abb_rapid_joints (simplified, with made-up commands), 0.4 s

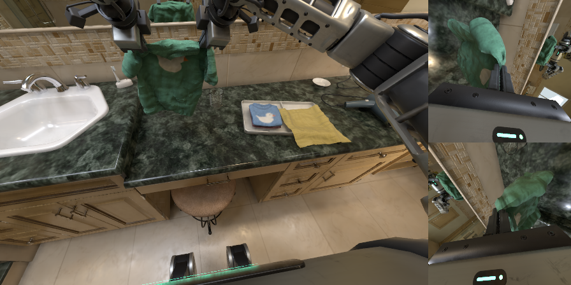R joints 92 25 -73 84 -120 68 143, 634 -52 375, 71 28 -64, -67 0 -74, 3. L joints 126 25 -120 87 -102 56 156, 627 125 376, 73 3 -68, 68 -6 73, 4. Torso joints 406. Base. Head -8 50. Camera 116 -11 520, 64 -9 -77, -14 -99 0
T_ROB_R: MoveAbsJ [91.8,25.5,-72.7,84.1,-120.4,68.0,142.9], v10, fine, tool0;
T_ROB_R: g_MoveTo 3.1;
T_ROB_L: MoveAbsJ [125.6,24.7,-120.4,87.4,-101.7,56.3,155.9], v10, fine, tool0;
T_ROB_L: g_MoveTo 3.7;
Set_torso [406.3];
Set_base [0.0,0.0,0.0];
Set_head [-8.0,50.0];

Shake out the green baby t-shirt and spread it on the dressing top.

T_ROB_R: MoveAbsJ [88.5,21.0,-74.3,72.4,-126.7,57.5,139.1], v200, fine, tool0;
T_ROB_R: g_MoveTo 0.9;
T_ROB_L: MoveAbsJ [117.0,20.9,-120.0,76.4,-110.5,49.8,156.3], v200, fine, tool0;
T_ROB_L: g_MoveTo 0.0;
Set_torso [405.1];
Set_base [0.0,-0.1,0.0];
Set_head [-8.0,50.1];
